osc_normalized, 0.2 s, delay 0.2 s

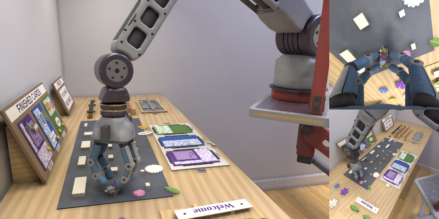R 556 558 31, -3 8 -100, -96 -28 1, 23, tips 18 -20 147, 18 20 146, -18 20 146, -18 -19 146. Base. Camera 142 1018 351, 50 -83 -24, -86 -52 0

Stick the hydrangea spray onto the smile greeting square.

[-0.001, 0.000, -0.005, 0.000, 0.000, 0.000, 0.62, 0.000, 0.000, 0.000, 0.000, 0.000, 0.000, 0.000, 0.000, 0.000, 0.000, 0.000, 0.000, 0.000, 0.000, 0.000]
